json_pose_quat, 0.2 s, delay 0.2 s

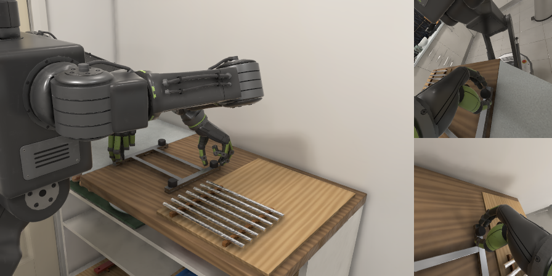R 547 -77 33, 0 0 -100, 82 -57 0, 33, tips 14 22 124, 24 71 125, 7 71 125, -10 40 65, -22 39 58. L 381 156 33, 0 -1 -100, 82 57 -1, 33, tips 15 -23 124, 24 -71 125, 6 -71 125, -9 -39 63, -21 -40 57. Base. Camera -285 -731 524, 72 59 -37, 65 -76 4
{"right": {"position": [0.547, -0.077, 0.033], "rotation": [0.000, -0.886, -0.464, 0.002], "gripper": 0.033, "thumb": [0.014, 0.022, 0.124], "index": [0.024, 0.071, 0.125], "middle": [0.007, 0.071, 0.125], "ring": [-0.010, 0.040, 0.065], "little": [-0.022, 0.039, 0.058]}, "left": {"position": [0.381, 0.156, 0.033], "rotation": [0.001, 0.461, 0.887, -0.003], "gripper": 0.033, "thumb": [0.015, -0.023, 0.124], "index": [0.024, -0.071, 0.125], "middle": [0.006, -0.071, 0.125], "ring": [-0.009, -0.039, 0.063], "little": [-0.021, -0.040, 0.057]}, "base": [0.000, 0.000, 0.000]}

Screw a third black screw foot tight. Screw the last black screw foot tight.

{"right": {"position": [0.547, -0.079, 0.033], "rotation": [0.000, -0.788, -0.616, 0.004], "gripper": 0.034, "little": [-0.021, 0.039, 0.059]}, "left": {"position": [0.382, 0.157, 0.032], "rotation": [-0.001, 0.293, 0.956, -0.003], "middle": [0.006, -0.072, 0.125], "ring": [-0.009, -0.040, 0.065], "little": [-0.021, -0.040, 0.058]}}
